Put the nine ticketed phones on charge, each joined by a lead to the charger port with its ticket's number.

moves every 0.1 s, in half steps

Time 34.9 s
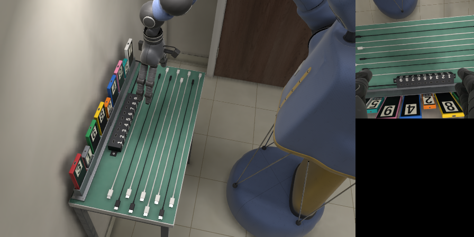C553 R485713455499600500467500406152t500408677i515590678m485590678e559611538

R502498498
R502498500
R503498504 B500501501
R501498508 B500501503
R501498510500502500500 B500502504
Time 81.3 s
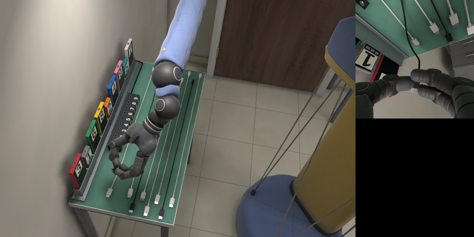C553 R460738379442571460564509423000t500487659i515502658m485516663e526662527

R508498487536456526500t500509495i500498498m500488493
R508498487535456524500
R508498487535456524500t500508495i500498499m500487493
R506498487535458524500
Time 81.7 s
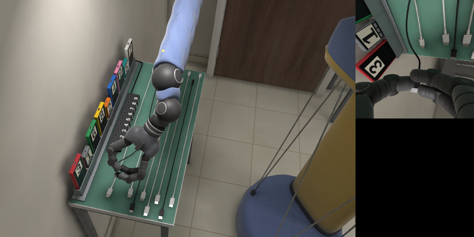C553 R461738377442571460580541457000t500488659i515501657m485516663e521657525

R506510483532466510500e466474468
R500526482527482488500e452470440
R493536481525496473500e442468413
R491544477527500462500e441476389
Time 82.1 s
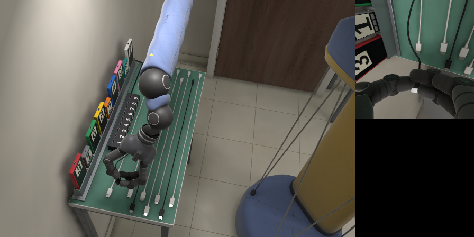C553 R461745373453582467588541475000t500488659i515501657m485516663e512652514

R489552475530502456500e448490366
R488556473534502451500
R490558473536502449500e459494326
R490556473534502453500e466488321
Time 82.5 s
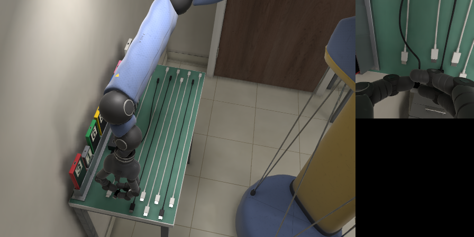C553 R458758369483598487597514482000t500488659i515501657m485516663e503650485

R493554475531502458500e477484322
R498546482522502471500e486482361
R501536492512502486500e493486418
R502526500e501502464
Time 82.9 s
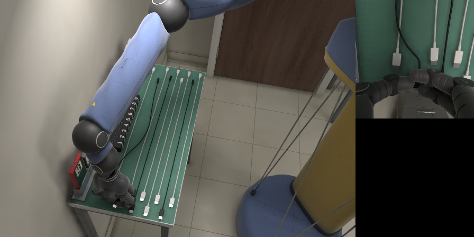C553 R457768366501600500598499482000t500488659i515501657m485516663e499647460

R502522502t500506496i500499500m500488493e506512481
R502516500t500504498i500501501m500489494
R504510497t500503498i500502501m500490494
R504504497
